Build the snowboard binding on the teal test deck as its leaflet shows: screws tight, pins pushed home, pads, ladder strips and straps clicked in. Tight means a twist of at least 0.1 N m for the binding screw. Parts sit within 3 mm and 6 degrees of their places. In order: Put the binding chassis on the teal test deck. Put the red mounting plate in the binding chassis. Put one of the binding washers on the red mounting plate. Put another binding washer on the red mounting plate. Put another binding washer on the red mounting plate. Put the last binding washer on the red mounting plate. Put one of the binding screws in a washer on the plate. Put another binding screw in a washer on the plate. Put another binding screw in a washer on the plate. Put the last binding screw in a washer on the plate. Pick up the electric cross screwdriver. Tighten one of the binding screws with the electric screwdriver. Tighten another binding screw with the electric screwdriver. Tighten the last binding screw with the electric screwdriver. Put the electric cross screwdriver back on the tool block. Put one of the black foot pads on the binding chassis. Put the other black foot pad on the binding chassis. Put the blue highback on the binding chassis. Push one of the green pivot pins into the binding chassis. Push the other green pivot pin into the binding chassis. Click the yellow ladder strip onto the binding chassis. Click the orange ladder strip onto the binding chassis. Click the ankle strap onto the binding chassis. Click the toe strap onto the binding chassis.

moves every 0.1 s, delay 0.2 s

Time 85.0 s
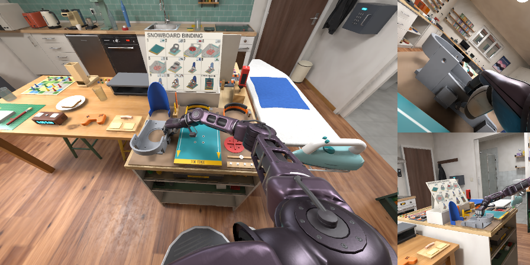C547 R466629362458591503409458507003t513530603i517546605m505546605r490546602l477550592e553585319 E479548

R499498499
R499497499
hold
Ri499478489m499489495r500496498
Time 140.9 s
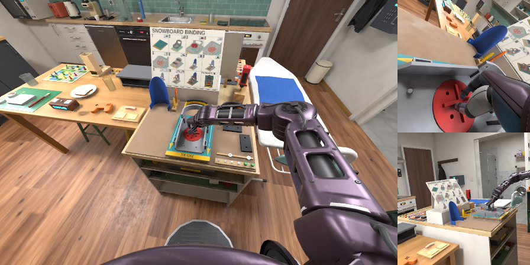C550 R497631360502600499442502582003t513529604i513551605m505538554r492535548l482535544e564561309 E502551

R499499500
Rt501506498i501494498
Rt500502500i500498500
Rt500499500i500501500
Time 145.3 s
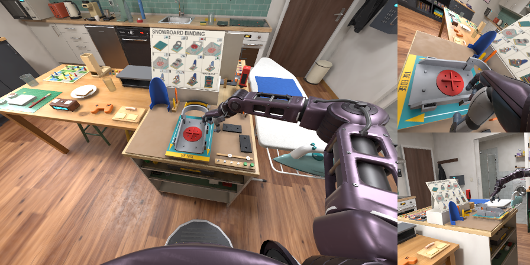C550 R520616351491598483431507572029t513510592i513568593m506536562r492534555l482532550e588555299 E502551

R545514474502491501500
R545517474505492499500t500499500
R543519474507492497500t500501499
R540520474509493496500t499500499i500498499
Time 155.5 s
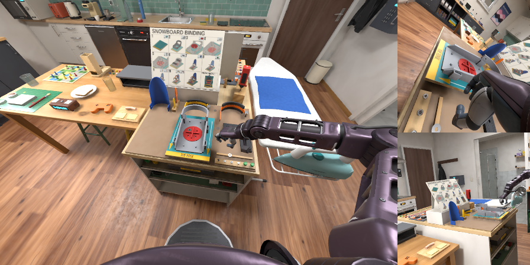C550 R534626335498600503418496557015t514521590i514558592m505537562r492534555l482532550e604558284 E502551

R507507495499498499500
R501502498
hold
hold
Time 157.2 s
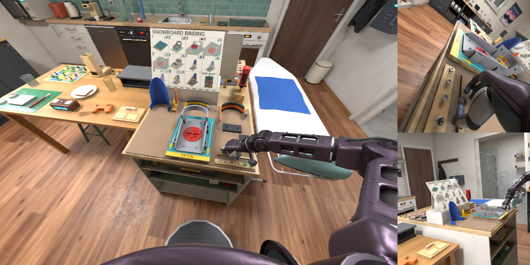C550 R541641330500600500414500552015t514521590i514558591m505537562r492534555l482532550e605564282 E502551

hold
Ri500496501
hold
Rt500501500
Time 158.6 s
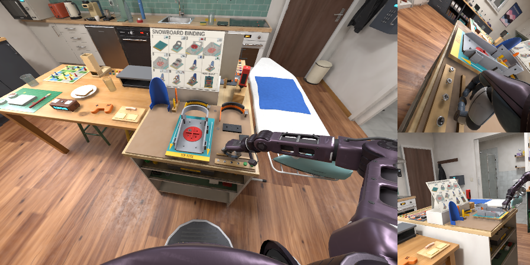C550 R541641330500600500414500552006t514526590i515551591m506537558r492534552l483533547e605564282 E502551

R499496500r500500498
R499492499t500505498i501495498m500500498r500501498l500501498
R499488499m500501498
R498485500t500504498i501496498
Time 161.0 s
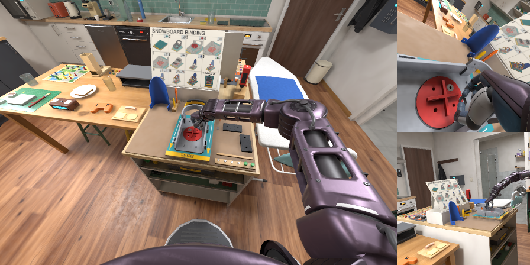C550 R502628364500600499443501582006t514525590i515550592m506538554r492536549l482535544e567560309 E502551

hold
hold
R499501499
R499504499
R499505499
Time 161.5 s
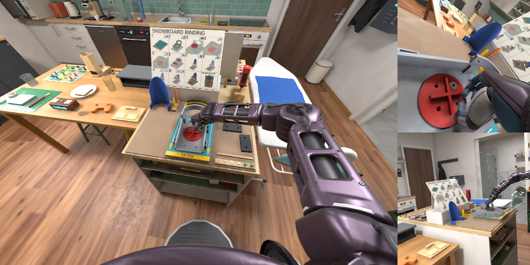C550 R502631364500600500442500582006t514525590i515550592m506538554r492536549l482535544e566562309 E502551

R499504499t500503499i500497499
Rt500501500i500499500
Rt500499500i500501500
Rt500496501i500503500
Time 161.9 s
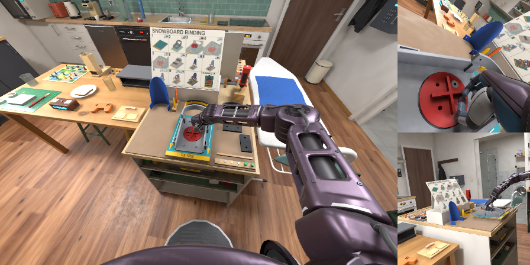C550 R502633364500600500442500582006t514525590i515550592m506538554r492536549l482535544e566563309 E502551

Rt500496500
Rt500499500i499504500m500499503r500499502l500499502
Rm500500505r500498503l500499503
Rm500500505r500499502
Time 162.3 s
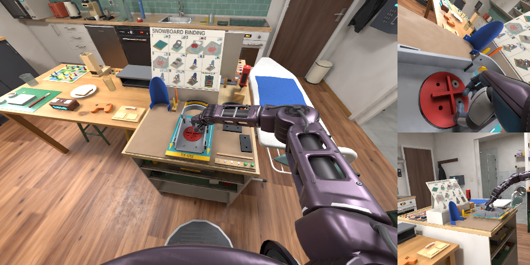C550 R502633364500600500442500582010t514523591i515553592m506538554r492536549l482535544e566564309 E502551

Rm500500505r500500502l501498503
Rm500499504r500500502
Rl501499502
R499498499r500500502
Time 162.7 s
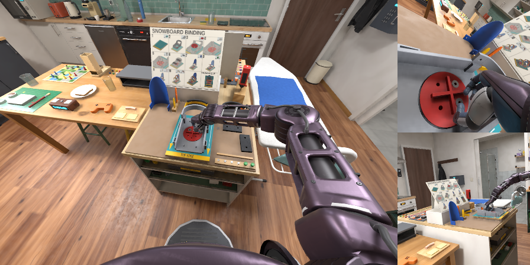C550 R502633364500600500442500582010t514523591i514555592m506537559r492535551l482533547e566564309 E502551

R499491499
R500481499t500496500i500505500r500500502l500500501e503486501
R503473497500501500500e507479500
R509468495499504499500
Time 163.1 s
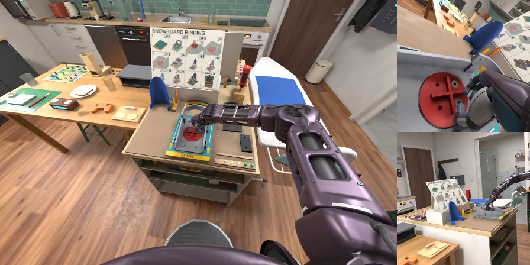C550 R502631364500600500442500582010t514523591i514555592m506537562r492534554l483532549e566563309 E502551

R520467490498508497500l500501501
R531471488497511496500
R537483493498515497500
R538497501499517498500
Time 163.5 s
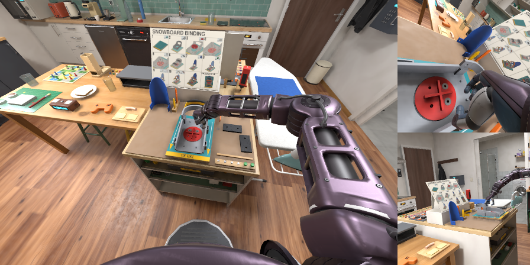C550 R507620362502600499448502585016t514520591i514560592m506537562r492534555l482532550e572554307 E502551

R534514512500518499500r500499500
R529526520502517500500e502516499
R523533524503515501500e495520502
R517534524503513502500e492523502
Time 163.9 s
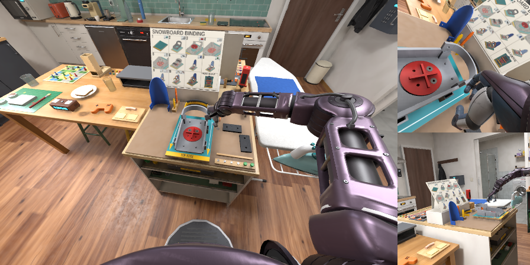C550 R522618363504600496469505595016t514519591i514560592m506537562r492534555l482533550e580553304 E502551

R511528520503510502500e491521502
R507520513502506501500e492515502
R503509506501503501500
hold
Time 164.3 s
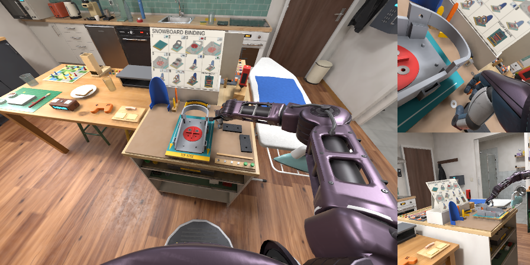C550 R531631372501600499488501599017t514519591i514560592m506537562r492533555l482533550e577561304 E502551

R499500499
hold
hold
hold
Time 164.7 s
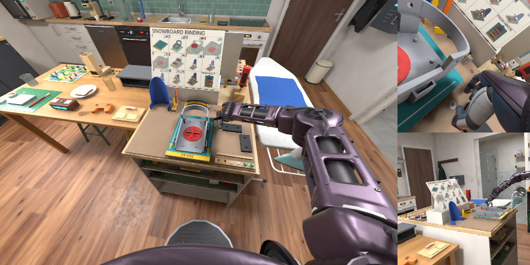C550 R532633374500600499491501600017t514519591i514560592m506537562r492533555l482533550e576563305 E502551

R499506499
R498512499501500499500
R498515499
R499515499
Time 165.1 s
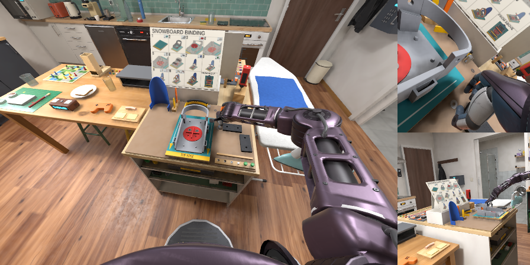C550 R532636374500600500491500600017t514519591i514560592m506537562r492533555l482533550e576564305 E502551

R499513499
R499508499
R499504499
hold
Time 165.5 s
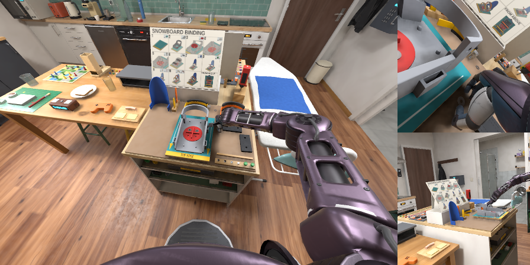C550 R532642374500600500491500600017t514519591i514560592m506537562r492533555l482533550e574568305 E502551

hold
Rt500505500i500495500
hold
Ri500495500
Ri500495500
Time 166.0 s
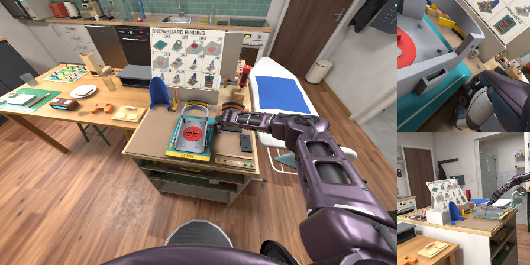C550 R532642374500600500491500600015t514520591i514559592m506537562r492533555l482533550e574569305 E502551

Ri501495500
Rt501501500i501495500
Rt501502500i501495500
Rt500503500i500495500
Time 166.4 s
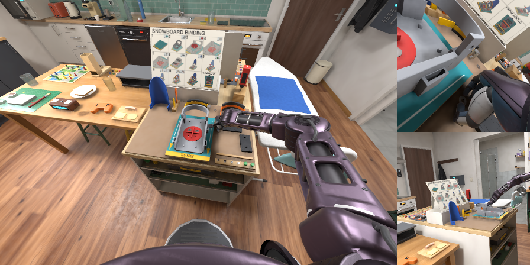C550 R532642374500600500491500600008t514524591i515553592m506537562r492533555l482533550e574569305 E502551

Rt500504500i501495500
Ri501495500
Rt500504499i501495499
Rt500504499
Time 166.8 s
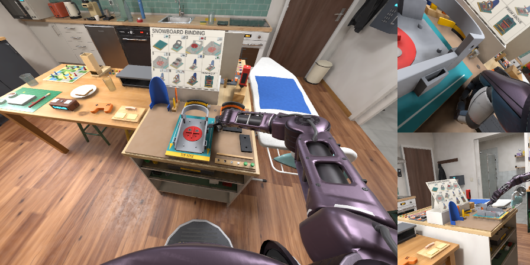C550 R532642374500600500491500600002t515527591i516547592m506537562r492533555l482533550e574569305 E502551

Rt500504500
Rt500504500
Rt500504500
Rt500505500
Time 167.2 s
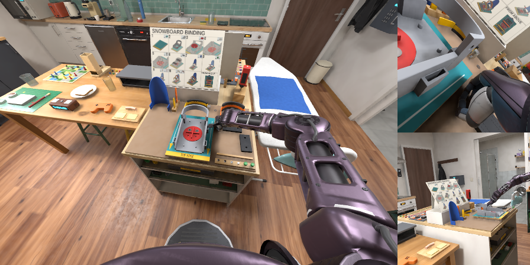C550 R532642374500600500491500600000t515532591i516542591m506537562r492533555l482533550e574569305 E502551

Rt500501499i500498499l500500499
Rt500501498i500497498m500500499r500501499
Rt500497499i499501499
Rt500492500i499510500m499500500r500501500
Rt500487501i498516500m500500501r500500501l500500501
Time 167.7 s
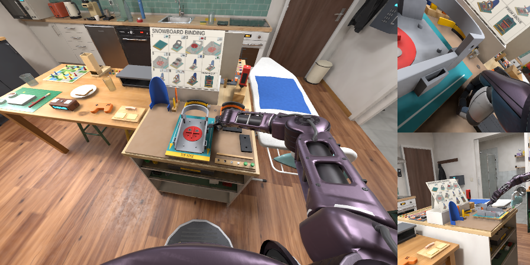C550 R532642374500600500491500600000t514533591i516543592m506537562r492534555l482533550e574569305 E502551

Rt500488500i498515500m500500501
Ri499509500
hold
hold
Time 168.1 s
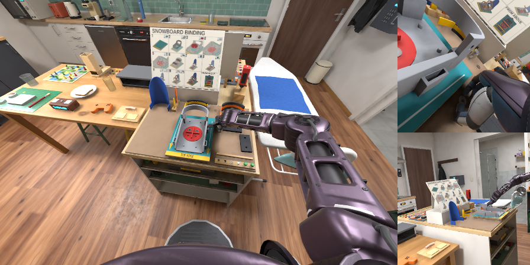C550 R532642374500600500491500600012t514522591i514556591m505537562r492534555l482533550e574569305 E502551

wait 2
R499495499
R499490499
R499488499
R500490499
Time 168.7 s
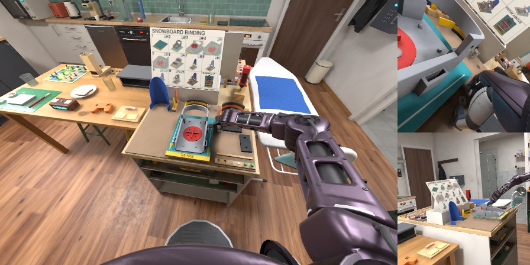C550 R532642374500600500491500600017t514519590i514560591m505537562r492534555l482533550e574568305 E502551

R500494499
R499497499
hold
hold
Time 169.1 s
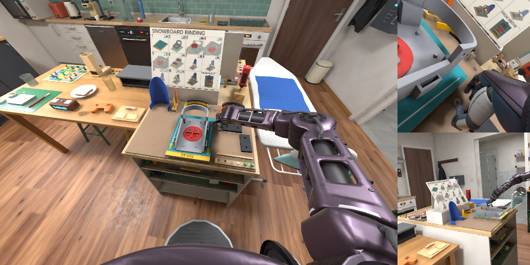C550 R532638374500600500491500600017t514519590i514560591m505537562r492534555l482533550e575566305 E502551

R499506500
R500512501
R500512500500500501500
R499509499
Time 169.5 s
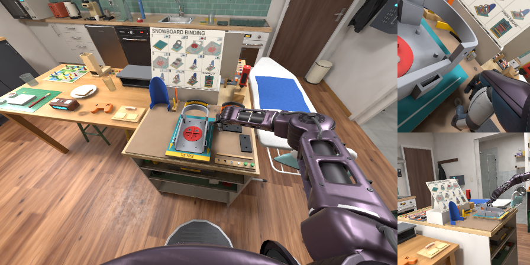C550 R532640374500600500491500600017t514519590i514560591m505537562r492534555l482533550e575567305 E502551

hold
hold
hold
Rt500505500i500495500
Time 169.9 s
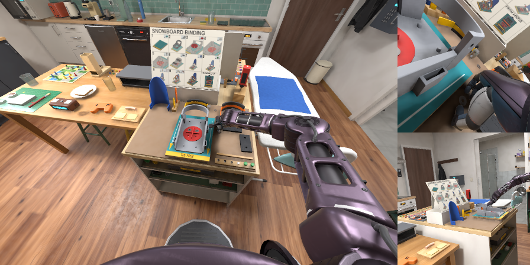C550 R532643375499600500491500600017t514519590i514560591m505537562r492534555l482533550e574569304 E502551

hold
hold
Ri500495500
Rt500501500
Rt500498500i501495500
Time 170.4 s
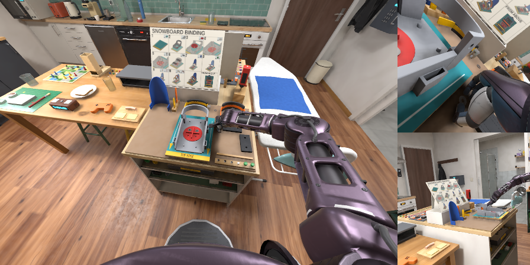C550 R532643375499600500491500600010t514524590i514555591m505537562r492534555l482533550e574569304 E502551

Rt500496500i501495500
Ri501495500
Ri500495500
Ri500495500
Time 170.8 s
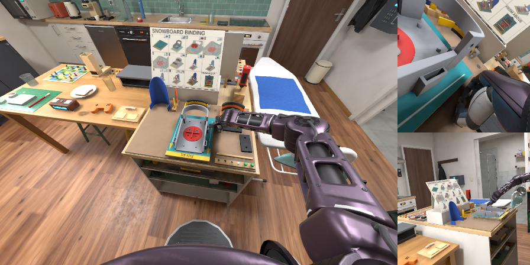C550 R532643375499600500491500600009t514522590i515549592m505537562r492534555l482533550e574569304 E502551

Ri500495500
Rt500502500i500499499l500500499
Rt500506498i501497497m500500498r500500498l500500498
Rt500506498m500500497l501500498
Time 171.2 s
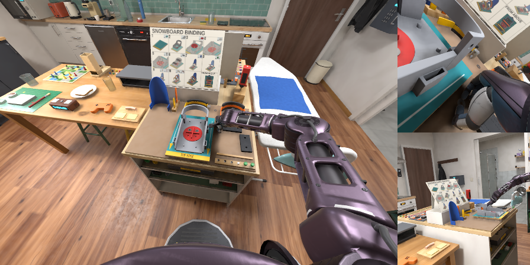C550 R532643375499600500491500600008t514520591i516545592m505537562r492534555l482533550e574569304 E502551

Ri501495497r500500497l501500498
Rm500500497l501500498
Rt500503498m500500497r500500498
Rr500500498l500500498
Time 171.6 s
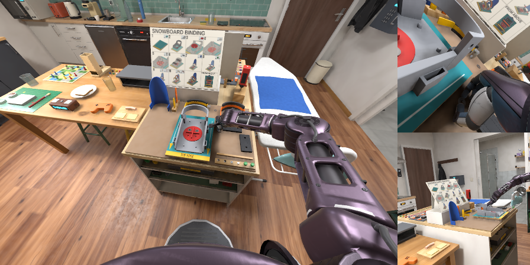C550 R532643375499600500491500600007t514523591i516548592m506537559r492534553l482533548e574569305 E502551

hold
R499498500m500500498r500500498l500500498
R499494500e500493501
R499490499
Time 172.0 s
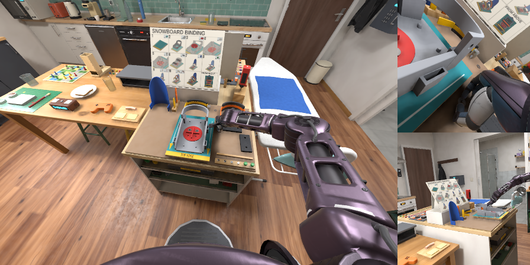C550 R532643375499600500491500600007t515523591i515548593m506537557r492534551l482533546e574569305 E502551

R499487499m500501499r500501499l500501499
R499483497
R497477495499499500500
R494472490498497500500
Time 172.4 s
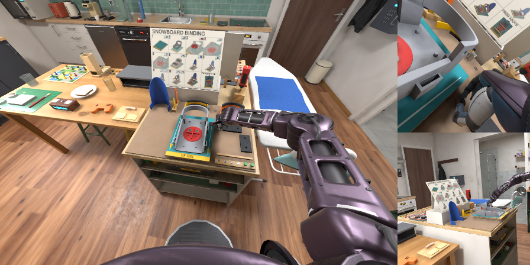C550 R532639374499600500491500600007t515523591i515548593m506537555r492534549l482534544e575567305 E502551

R490469483497495499500r499501499
R485468478496494499500e510476497
R481467475496492500500e506475499
R476469475496490500500
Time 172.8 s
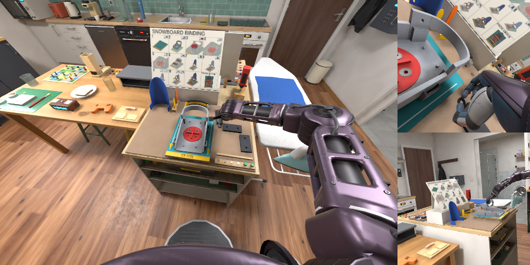C550 R529627369500600497486503599007t515523591i515548593m506538555r492535549l482534544e579560304 E502551

R470472476497488500500
R464482480499487501500
R458492484500486501500
R456502489501486501500
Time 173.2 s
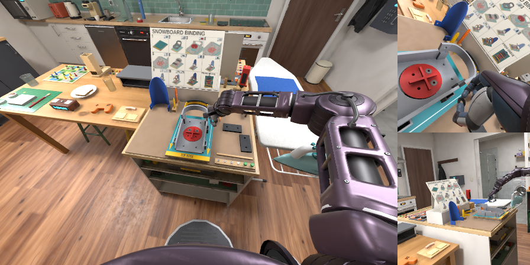C550 R518615360501600494471506595007t515523591i515548593m506538555r491536548l482534544e580551304 E502551

R456511493502486501500e474507511
R459517497503487501500
R464520500504489500500
R473521501504492500500
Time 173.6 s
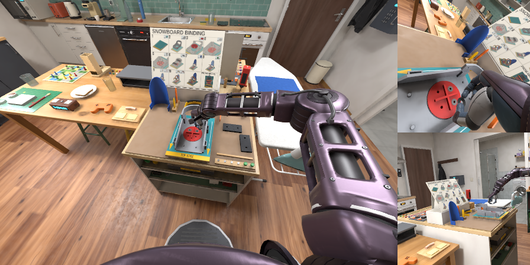C550 R498618356500600496450503586007t515523591i515548593m506538555r491536548l482534544e568553309 E502551

R484523500502495501500
R492522499
R497519499
R499512500501500500500
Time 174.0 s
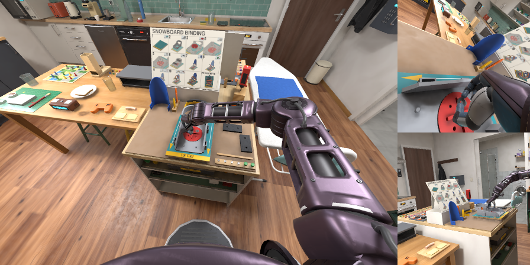C550 R490626357500600499443501582007t515523591i515548593m506538555r491536548l482534544e562559310 E502551

R500506499
R499501499
hold
hold
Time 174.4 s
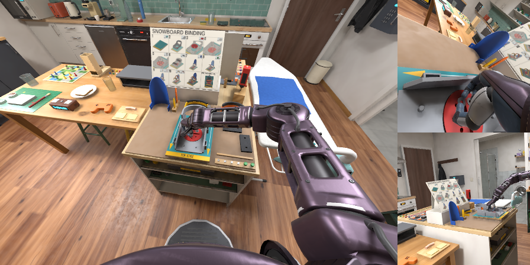C550 R490631357500600500443500582007t515523591i515548593m506538555r491536548l482534544e561563310 E502551

R500501499t498503498
R500504499
R500505498
R499505498t500502498i501495497
Rt500501499i500498499
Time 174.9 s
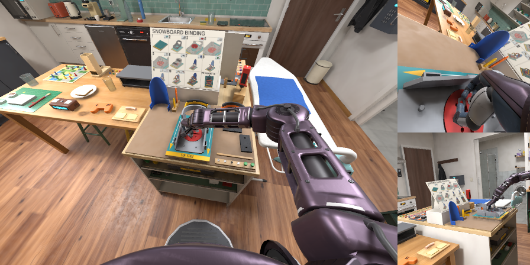C550 R490632357500600500443500582007t514523591i515548593m506538555r491536548l482534544e561564310 E502551

Rt501499500i500501500
Rt500496500i499503500
Rt500495501i499505500
Rt500499500i499508500m500499503r500500501l500500501
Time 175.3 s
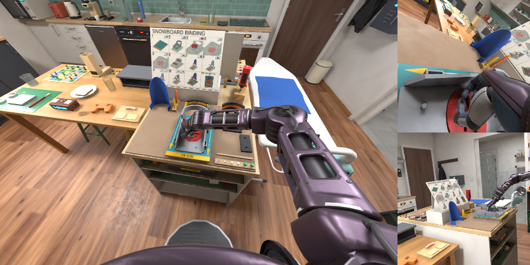C550 R490633356500600500443500582007t514523591i515548593m506538555r491536548l482534544e561565310 E502551

Rt501503499i500505499m500499505r500500503l500499503
Ri500503499m500500505r500498505
Rm500500504r500499504
Rm500500503r500500502l500500501
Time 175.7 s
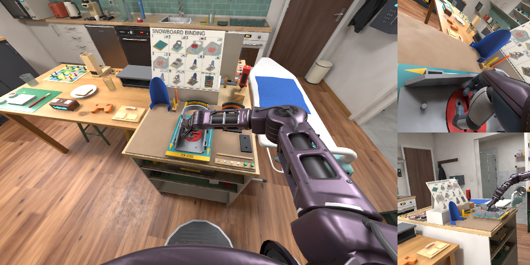C550 R490633356500600500443500582013t514521591i514555592m506537557r491535549l482534545e561565310 E502551

Rt500501500r500500502l500500501
hold
Rl501500501
R499498499r500500501l501500501
R499492499m500500501l501500501e501490501
R499484499t499496500i499504500l500500501e503486501
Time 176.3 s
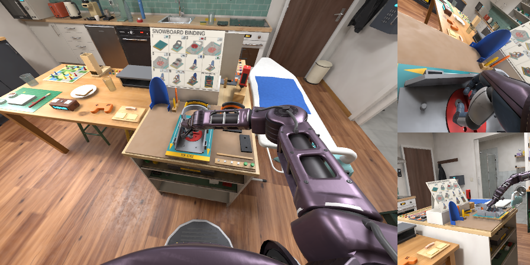C550 R490633357500600500443500582010t515523591i515556592m506537562r491534554l482533548e561565310 E502551

R501476498500500499500l500500501e504484501
R505472497501501497500l500500501e507480500
R515474494503501492500t500498500
R526479491504502487500
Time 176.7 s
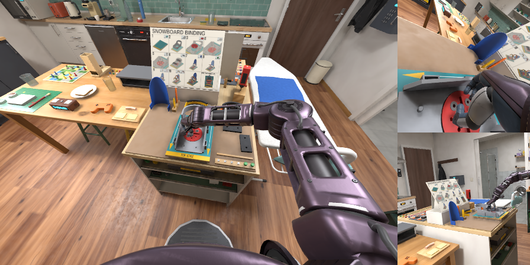C550 R490627356500600500443500582014t514521591i514558592m506537563r491534555l482533549e562560310 E502551

R535482489505503485500
R539483488506504486500
R543484490506504487500e522479491
R545486492506505489500
